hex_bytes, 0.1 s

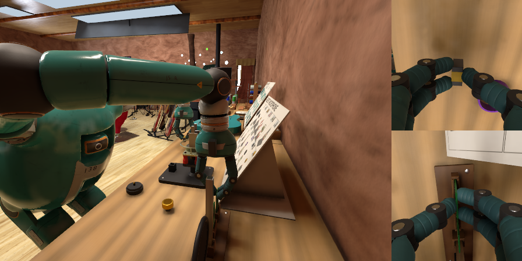R 48 246 388, 5 100 -2, 96 -6 -26, 0, tips 0 -8 145, 12 7 146, -12 7 147. L -57 262 882, 1 100 -1, 97 -1 -24, 7, tips 0 13 145, 12 -11 146, -12 -11 146. Base. Camera 328, 0 26 97, 100 1 0

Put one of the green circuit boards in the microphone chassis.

800800800800800800FFF80080080080080080080080080073985274E7A28017FBFFF800800800800800800800800800800800800
